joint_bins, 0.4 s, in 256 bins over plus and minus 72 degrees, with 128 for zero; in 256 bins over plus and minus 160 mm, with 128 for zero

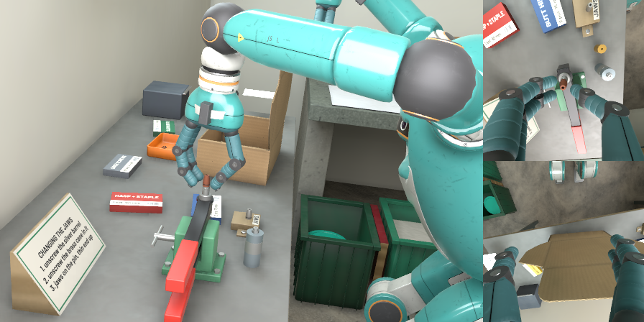R joints 152 63 -74 113 129 -99 -2, 364 -76 279, 0 0 -100, 0 100 0, 126, tips 0 -75 146, 12 74 147, -12 74 147. L joints 144 106 -106 106 106 -87 19, 474 414 130, 5 -3 -100, -99 13 -6, 18, tips 0 18 145, 12 -17 146, -12 -17 146. Torso joints 320. Base. Camera 261 1222 480, 18 -92 -35, -97 -23 10

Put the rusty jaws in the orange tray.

128 128 128 128 128 128 128 255 128 128 128 128 128 128 128 128 128 128 128 128 128 128 128 128 11 128 124 128 128 132 128 128 133 128 128 128 128 128
